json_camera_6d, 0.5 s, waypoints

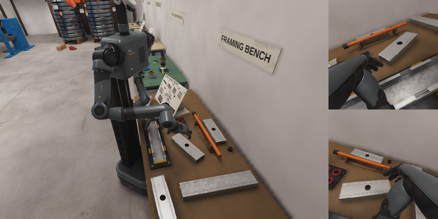R 89 149 1059, -14 55 83, 99 3 15, 96, tips 17 -18 119, 30 112 121, 6 112 122, -18 112 118. L -79 151 1320, 3 97 24, -98 7 -17, 96, tips 17 18 120, 30 -111 121, 6 -112 122, -18 -112 118. Base. Camera 984, -3 -82 -57
{"right": {"position": [0.089, 0.149, 1.059], "rotation": [-0.059, -0.838, 0.543, 0.989, 0.026, 0.147], "gripper": 0.096, "thumb": [0.017, -0.018, 0.119], "index": [0.030, 0.112, 0.121], "middle": [0.006, 0.112, 0.122], "ring": [-0.018, 0.112, 0.118]}, "left": {"position": [-0.079, 0.151, 1.320], "rotation": [0.187, 0.227, -0.956, -0.982, 0.073, -0.174], "gripper": 0.096, "thumb": [0.017, 0.018, 0.120], "index": [0.030, -0.111, 0.121], "middle": [0.006, -0.112, 0.122], "ring": [-0.018, -0.112, 0.118]}, "base": [0.000, 0.000, 0.000]}

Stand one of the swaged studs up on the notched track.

{"right": {"position": [0.158, 0.202, 1.206], "rotation": [-0.541, -0.504, 0.673, 0.841, -0.328, 0.431], "gripper": 0.096, "thumb": [0.017, -0.018, 0.119], "index": [0.030, 0.112, 0.121], "middle": [0.006, 0.112, 0.122], "ring": [-0.019, 0.112, 0.118]}, "left": {"position": [-0.079, 0.151, 1.320], "rotation": [0.186, 0.227, -0.956, -0.982, 0.073, -0.174], "gripper": 0.096, "thumb": [0.017, 0.018, 0.120], "index": [0.030, -0.111, 0.122], "middle": [0.006, -0.112, 0.123], "ring": [-0.018, -0.112, 0.118]}, "base": [0.000, 0.000, 0.000]}
